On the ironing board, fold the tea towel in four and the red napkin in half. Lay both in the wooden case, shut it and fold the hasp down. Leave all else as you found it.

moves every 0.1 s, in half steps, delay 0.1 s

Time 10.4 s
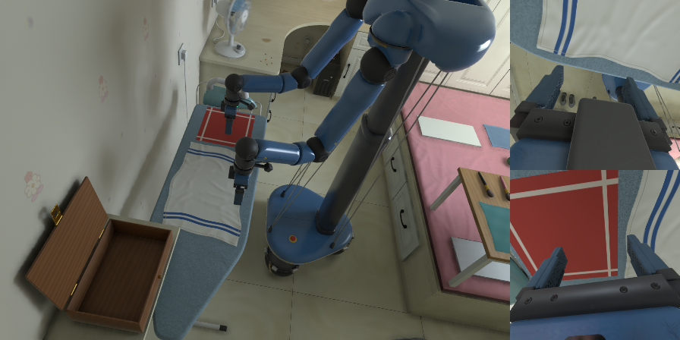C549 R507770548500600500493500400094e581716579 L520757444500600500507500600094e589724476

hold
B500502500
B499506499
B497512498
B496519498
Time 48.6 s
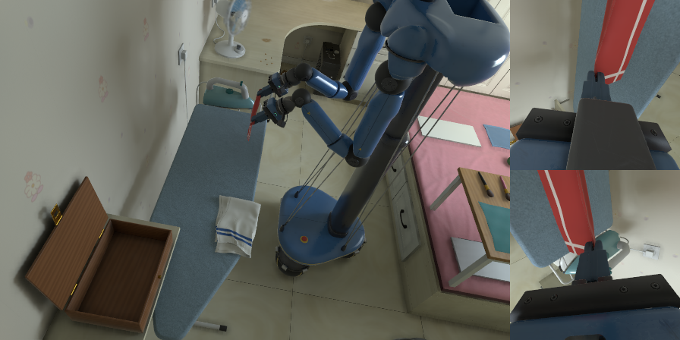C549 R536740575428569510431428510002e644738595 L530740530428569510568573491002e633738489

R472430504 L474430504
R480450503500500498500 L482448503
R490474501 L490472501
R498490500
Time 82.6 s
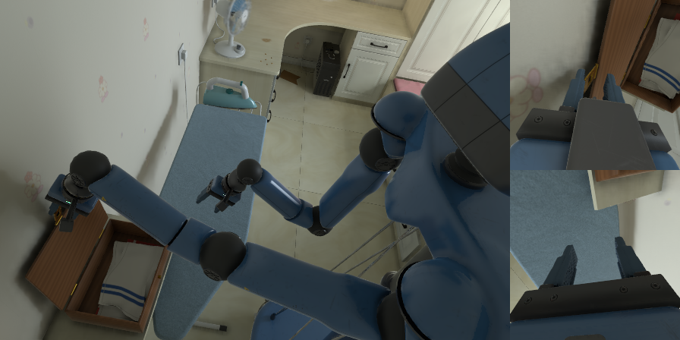C549 R493741416451587506414450511060e586737406 L408694369451587507586550489032e507666334

L500500500500500500492
hold
hold
hold
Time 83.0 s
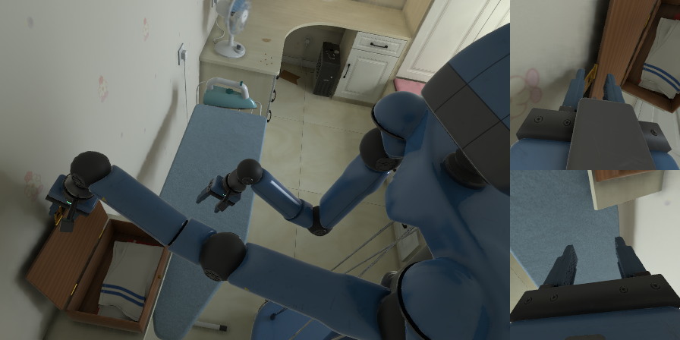C549 R493741416451587506414450511060e586737406 L408694369451587507586550489030e507666334

L500498500500500500492
hold
L502500500500500500493
hold
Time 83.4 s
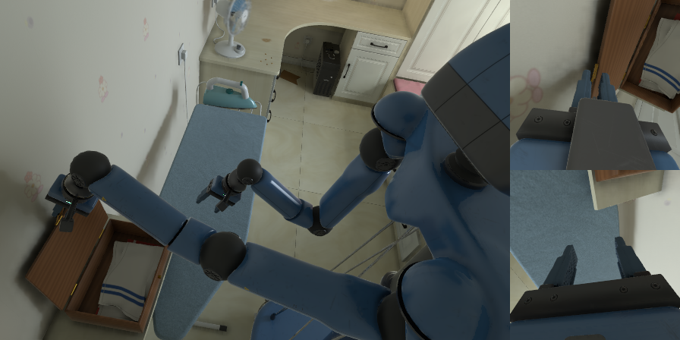C549 R493741416451587506414450511060e586737406 L407694369451587507586550489010e507666334

L502500500500500502500
L516498498501500506500
L534498495501500508500
L546502493499500510500
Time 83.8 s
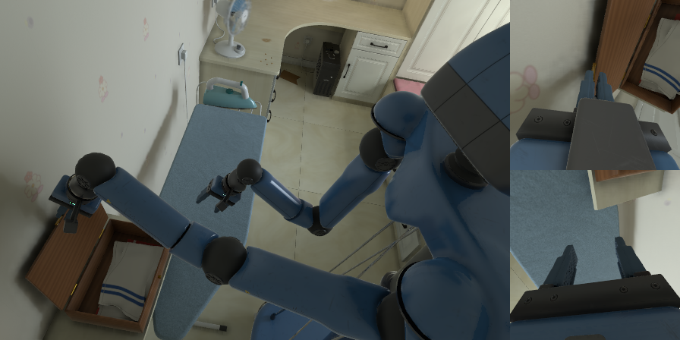C549 R493741416451587506414450511060e586737406 L410694368448585507585552489008e508670334

L551504492500500514500
L560508493503500518500
L570512492503500520500
L575520489503500522500
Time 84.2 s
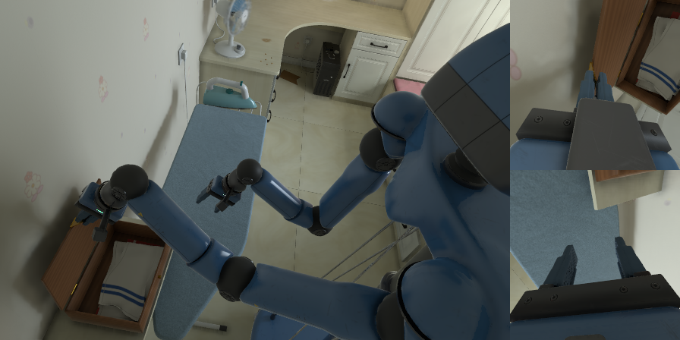C549 R493741416451587506414450511060e586737406 L422695367438578508578562490008e516691333

L575524489503500524500
L573530489503500522500
L572536492503500522500
L570542492501500520500
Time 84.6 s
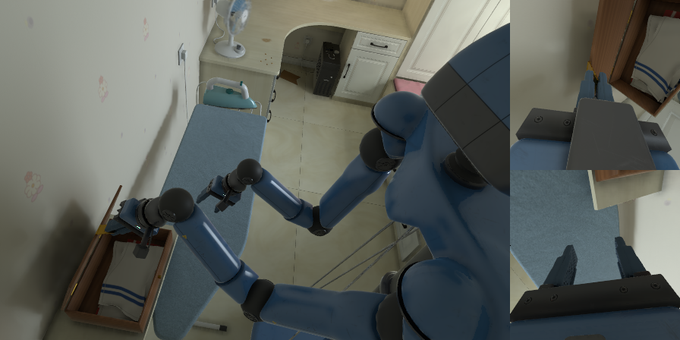C549 R493741416451587506414450511060e586737406 L439701364426567510566575492008e532712329

L568546492501500518500
L562552493502500516500
L558560494502500514503
L551564492502500512500
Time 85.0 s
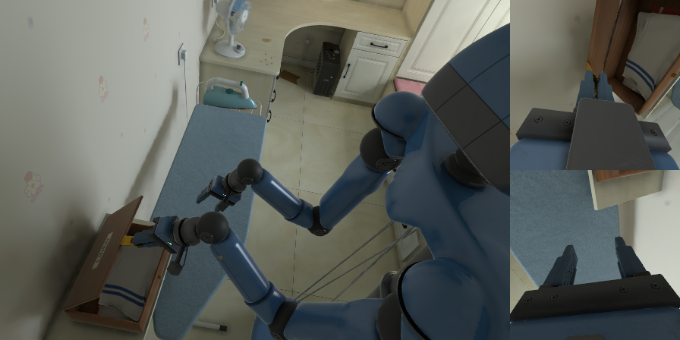C549 R493741416451587506414450511060e586737406 L453712362418556511555583493009e551727322

L546568493501500510505
L538568495501500508500
L530564498501500506503
L526562498501500504500
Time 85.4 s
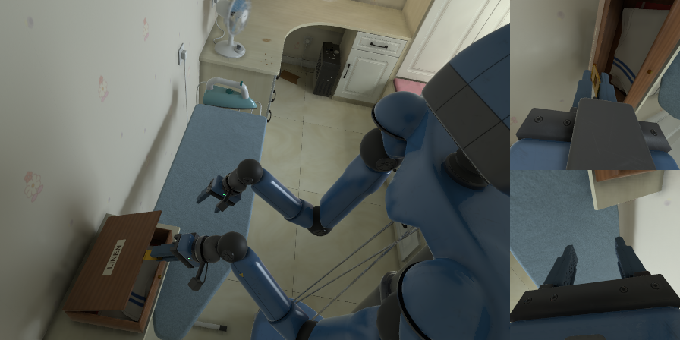C549 R493741416451587506414450511060e586737406 L463726361414549511549587493018e568734313

L522562499501500504500
L518556497
L514550498500500502504
L510546499
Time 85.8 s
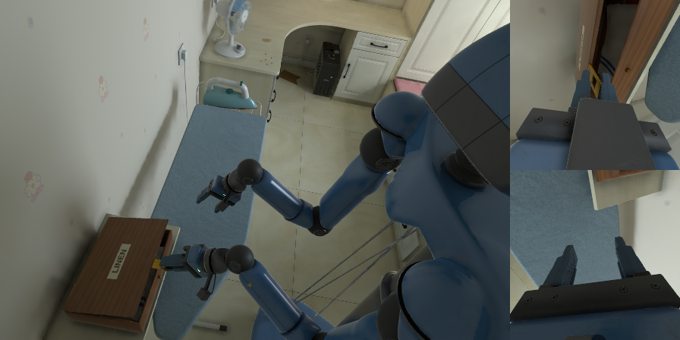C549 R493741416451587506414450511060e586737406 L468739360413547511547588494022e577737307

L508544499
L506534499
L506528499
L504524499
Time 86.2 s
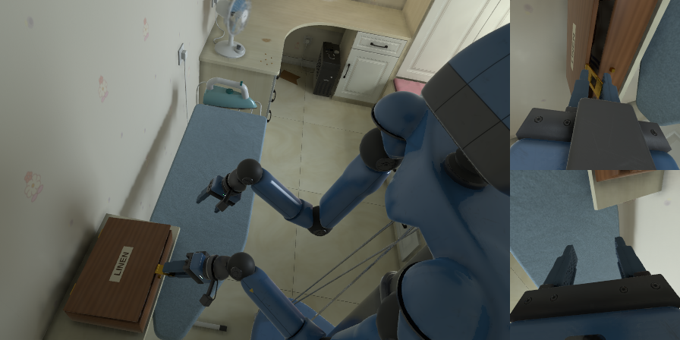C549 R493741416451587506414450511060e586737406 L469747360412547511546588494022e581737304

L504522499
L502514500
L502510500
L502506500
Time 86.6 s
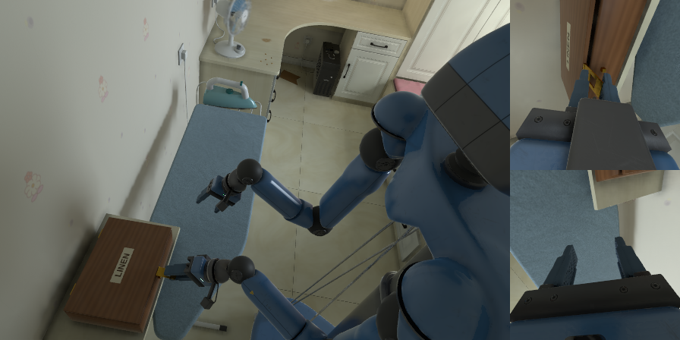C549 R493741416451587506414450511060e586737406 L470752360412547511546588494022e582738303

L504506499
L504506499
L504506499
L502504500
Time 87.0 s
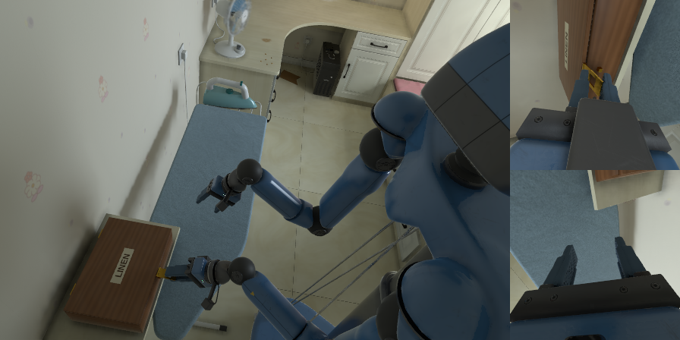C549 R493741416451587506414450511060e586737406 L471754360412547511546588494022e582738302

hold
hold
L508514499499500496500
L514528498499500494500
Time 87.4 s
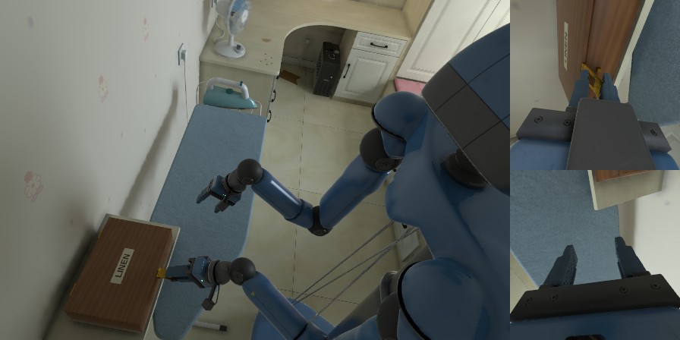C549 R493741416451587506414450511060e586737406 L471754360412547511547588494021e583738302

L510534499501500492500
L502536500501500490500
L492534501499500490500
L488530502499500492500
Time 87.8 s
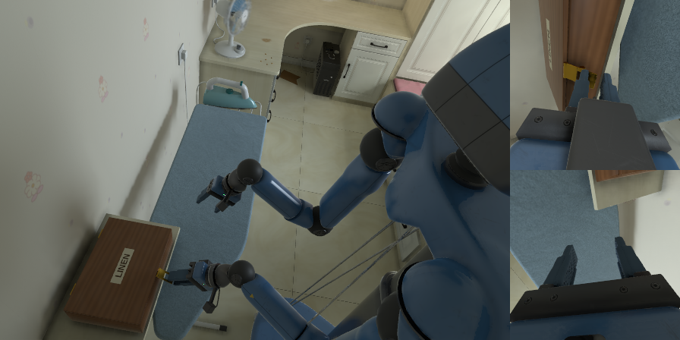C549 R493741416451587506414450511060e586737406 L472762360416553511552585494021e583738302

L486522502499500492500
L484516502499500492500
L486512502
L488508502
